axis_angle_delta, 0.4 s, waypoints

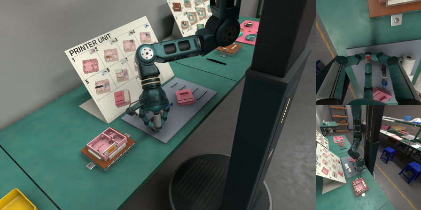R 160 255 34, 0 0 -100, 79 -61 0, 20, tips 0 -17 152, 13 8 153, -19 11 153. Base. Camera -254 681 590, 54 -58 -62, -77 -64 -7

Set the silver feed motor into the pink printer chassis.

position: 1.6 1.2 4.5; rotation: 0.16 -0.60 0.79 13.1; gripper: 0.5; thumb: 0.0 0.4 -0.2; index: -0.4 -0.2 -0.2; middle: 0.0 0.0 0.0
